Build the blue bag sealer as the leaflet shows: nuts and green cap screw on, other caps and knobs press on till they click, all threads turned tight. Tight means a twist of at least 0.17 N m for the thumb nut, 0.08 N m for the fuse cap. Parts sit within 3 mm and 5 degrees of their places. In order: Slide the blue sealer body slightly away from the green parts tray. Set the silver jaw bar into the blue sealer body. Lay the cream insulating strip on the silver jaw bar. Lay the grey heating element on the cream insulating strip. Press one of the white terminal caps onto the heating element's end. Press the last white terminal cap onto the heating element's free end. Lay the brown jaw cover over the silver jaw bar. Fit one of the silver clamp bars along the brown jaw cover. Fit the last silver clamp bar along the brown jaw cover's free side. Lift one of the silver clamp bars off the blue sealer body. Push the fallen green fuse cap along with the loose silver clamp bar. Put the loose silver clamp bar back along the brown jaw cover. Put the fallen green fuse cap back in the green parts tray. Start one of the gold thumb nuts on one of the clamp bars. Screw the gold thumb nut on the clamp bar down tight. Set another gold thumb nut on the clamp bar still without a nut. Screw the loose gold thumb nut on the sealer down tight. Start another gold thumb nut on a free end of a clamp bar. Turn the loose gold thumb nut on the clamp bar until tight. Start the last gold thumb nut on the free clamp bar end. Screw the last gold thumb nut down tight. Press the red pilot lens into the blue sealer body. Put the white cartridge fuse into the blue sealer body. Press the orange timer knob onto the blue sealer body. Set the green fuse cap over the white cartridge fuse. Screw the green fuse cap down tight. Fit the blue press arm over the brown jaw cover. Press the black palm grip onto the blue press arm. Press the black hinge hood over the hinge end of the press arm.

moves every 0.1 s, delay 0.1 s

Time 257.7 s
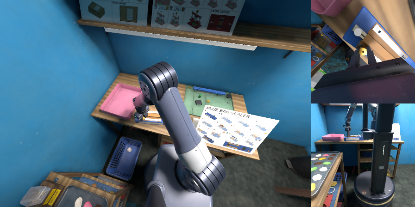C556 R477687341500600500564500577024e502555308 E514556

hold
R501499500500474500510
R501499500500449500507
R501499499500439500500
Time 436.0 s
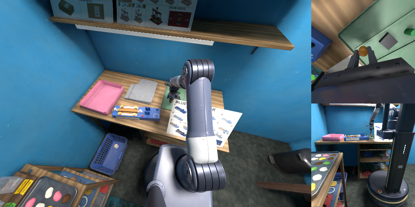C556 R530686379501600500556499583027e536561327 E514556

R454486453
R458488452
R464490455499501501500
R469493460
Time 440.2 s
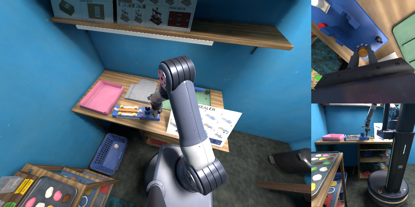C556 R502690350500600500557500582027e516555317 E514556

R502500499
R501498499
hold
hold
R501497499500500500510
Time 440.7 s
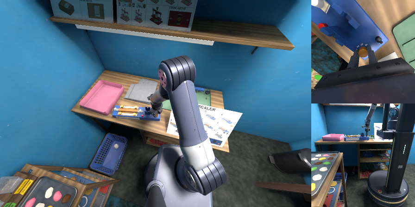C556 R502690349500600500557500582027e516554316 E514556

hold
hold
R501500499
R501493500
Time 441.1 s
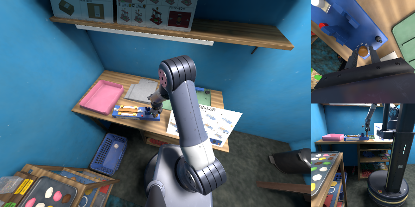C556 R502689349500600500557500582037e517554316 E514556

R501480500
R504470508500491500500
R509468520500476500500
R513476533500464500500
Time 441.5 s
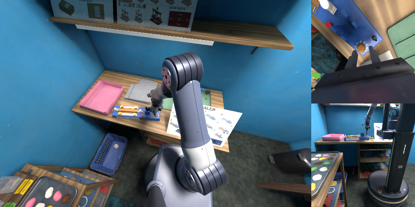C556 R504679354500600500543500590037e521548312 E514556

R517491542500458500500
R521502547500456499500
R524506546500455499500
R527506543500455500500
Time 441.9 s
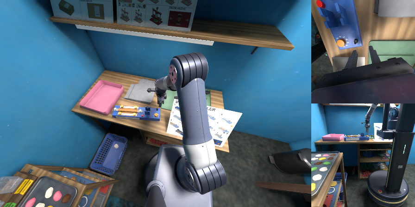C556 R512678373500600500481500598037e526554320 E514556

R531506541501454500500
R534505539501454500500
R536505537501454500500
R538506535500455499500
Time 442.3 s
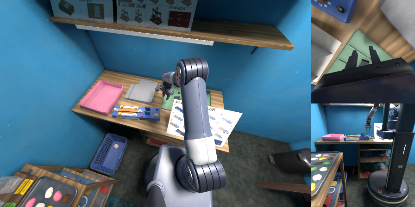C556 R526680390499600500423500564037e534564329 E514556

R539506533501455499500
R540505532501455500500
R541505532500455500500
R539505531500456499500
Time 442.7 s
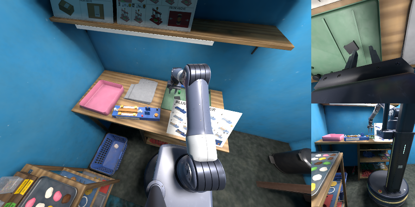C556 R543683405500600499400500502037e544576336 E514556

R537506529501459499500
R532506524501464500500
R527506520501469500500
R519507514501477500500
